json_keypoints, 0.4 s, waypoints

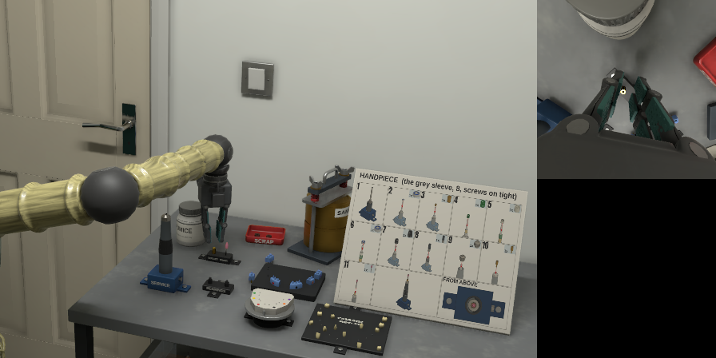R 759 -55 69, 0 0 -100, 99 11 0, 21. Base. Camera 562 -1902 896, 17 93 -34, 99 -16 5
{"arm": {"points": [758.7, -53.9, 189.3, 738.4, -56.7, 69.3, 779.1, -52.3, 69.3]}, "base": [0.0, 0.0, 0.000]}

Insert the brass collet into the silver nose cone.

{"arm": {"points": [758.5, -54.1, 162.0, 738.0, -57.0, 42.0, 778.7, -52.4, 41.9]}, "base": [0.1, 0.0, 0.000]}
